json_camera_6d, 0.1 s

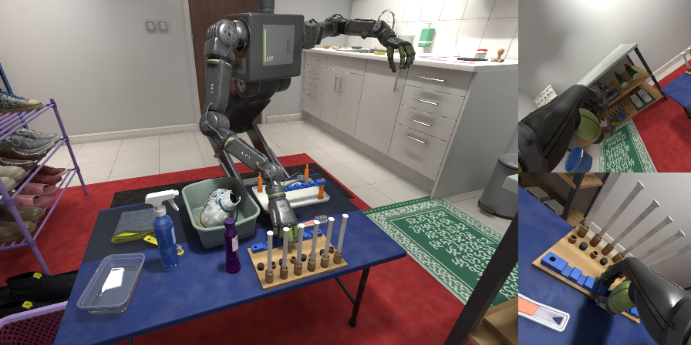R 93 220 871, 3 92 40, 30 38 -88, 18, tips 15 29 124, 24 62 126, 6 63 125, -10 41 58, -22 41 53. L 585 -442 1112, 12 99 10, -24 -7 97, 30, tips 15 -24 124, 21 -69 126, 4 -70 125, -13 -71 121, -27 -72 110. Base. Camera 631, 0 -88 -47
{"right": {"position": [0.093, 0.220, 0.871], "rotation": [0.955, -0.141, 0.261, 0.296, 0.376, -0.878], "gripper": 0.018, "thumb": [0.015, 0.029, 0.124], "index": [0.024, 0.062, 0.126], "middle": [0.006, 0.063, 0.125], "ring": [-0.010, 0.041, 0.058], "little": [-0.022, 0.041, 0.053]}, "left": {"position": [0.585, -0.442, 1.112], "rotation": [-0.963, 0.138, -0.231, -0.243, -0.072, 0.967], "gripper": 0.030, "thumb": [0.015, -0.024, 0.124], "index": [0.021, -0.069, 0.126], "middle": [0.004, -0.070, 0.125], "ring": [-0.013, -0.071, 0.121], "little": [-0.027, -0.072, 0.110]}, "base": [0.000, 0.000, 0.000]}

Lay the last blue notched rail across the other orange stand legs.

{"right": {"position": [0.093, 0.220, 0.870], "rotation": [0.955, -0.141, 0.261, 0.296, 0.376, -0.878], "gripper": 0.004, "thumb": [0.016, 0.036, 0.122], "index": [0.023, 0.058, 0.124], "middle": [0.006, 0.061, 0.124], "ring": [-0.010, 0.043, 0.057], "little": [-0.021, 0.040, 0.054]}, "left": {"position": [0.585, -0.442, 1.112], "rotation": [-0.963, 0.138, -0.231, -0.243, -0.072, 0.967], "gripper": 0.031, "thumb": [0.015, -0.024, 0.124], "index": [0.021, -0.070, 0.126], "middle": [0.004, -0.070, 0.126], "ring": [-0.013, -0.071, 0.121], "little": [-0.027, -0.072, 0.110]}, "base": [0.000, 0.000, 0.000]}
